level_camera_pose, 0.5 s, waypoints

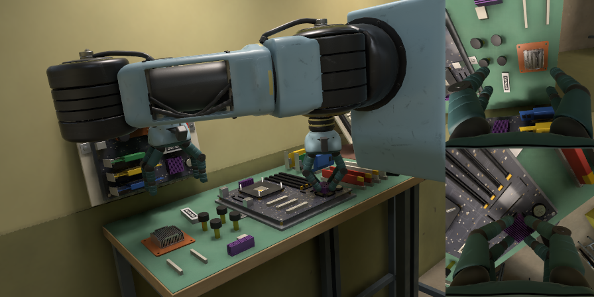R 215 303 839, 0 100 0, 99 0 -17, 15, tips 19 -16 130, 19 15 130, -19 14 130, -19 -17 130. L -126 224 735, 0 100 0, -90 0 -45, 95, tips 19 56 131, 19 -55 131, -19 -56 131, -19 56 131. Base. Camera 350, -2 22 98, 99 11 0
R554576460500600500599500483015t500500500i500500500m500500500r500500500 L469556434500600500410500455095t500500500i500500500m500500500r500500500 B500500500

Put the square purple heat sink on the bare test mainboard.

R554578460500600500599500485000t499514495i500480491m500480491r500523489 L469556434500600500410500455096r500499500
